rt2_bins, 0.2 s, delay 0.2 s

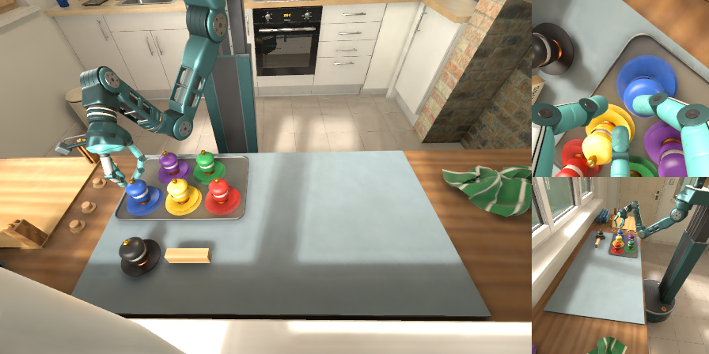R 525 -206 153, 24 2 -97, -97 -8 -24, 30, tips 0 -23 152, 20 12 152, -20 12 153. Base. Camera 955 192 628, -66 -3 -75, 0 100 -4

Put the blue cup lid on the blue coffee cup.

0 153 154 131 128 129 144 179 128 125 128 131 130 128 126 130 127 128 128 128
